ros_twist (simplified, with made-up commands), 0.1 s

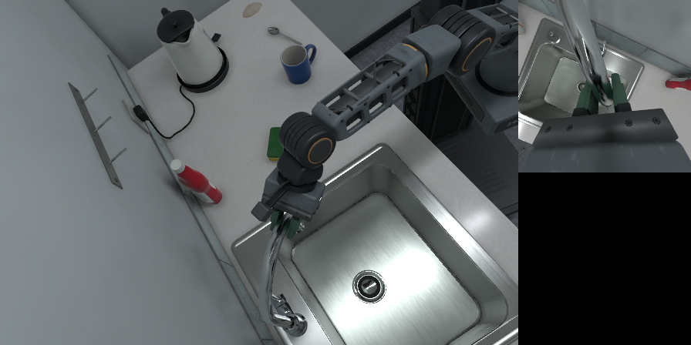R 308 -656 1213, 37 -52 -77, -70 -70 13, 24. Camera 557 -580 1936, -46 -11 -88, 31 91 -27

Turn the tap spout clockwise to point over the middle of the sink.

twist: {linear: {x: 0.079, y: 0.093, z: -0.001}, angular: {x: 0.26, y: -0.29, z: -0.05}}
gripper: {position: 0.020}
